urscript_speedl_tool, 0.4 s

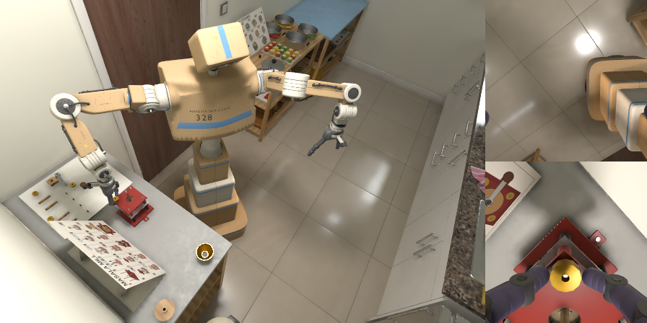R -472 1160 621, 0 100 0, -14 0 99, 27, tips 0 -22 146, 0 21 147. L 466 902 780, 0 100 0, -94 0 -35, 126, tips 0 75 146, 0 -74 147. Base. Camera 1305, 8 79 60, 99 -10 0

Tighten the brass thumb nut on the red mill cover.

speedl(in_tool([0.000, 0.002, 0.000, 0.00, -0.01, -2.20]), a=5) # right
rq_move(202) # right
set_thumb([0.000, 0.000, 0.000]) # right
set_index([0.000, 0.000, 0.000]) # right
speedl(in_tool([0.000, 0.000, 0.000, 0.00, 0.00, 0.00]), a=5) # left
rq_move(0) # left
set_thumb([0.000, 0.000, 0.000]) # left
set_index([0.000, 0.000, 0.000]) # left
set_base([0.000, 0.000, 0.000])
